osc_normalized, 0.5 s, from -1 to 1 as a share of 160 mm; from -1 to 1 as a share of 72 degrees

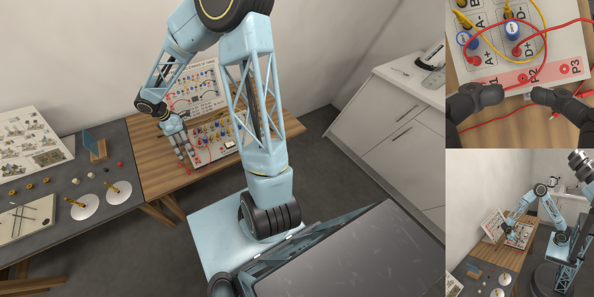R 563 116 109, -9 -35 -93, -97 24 0, 30, tips 0 -31 157, 30 124 157, 0 23 159, -30 125 157. Base. Camera 5 173 790, 51 -24 -83, -43 -90 0

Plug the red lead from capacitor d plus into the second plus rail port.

[-0.201, 0.337, 0.018, 0.229, -0.063, -0.150, 0.59, 0.000, 0.000, 0.008, 0.000, 0.000, 0.000, 0.000, 0.057, 0.009, 0.000, 0.000, 0.000, 0.000, 0.000, 0.000]
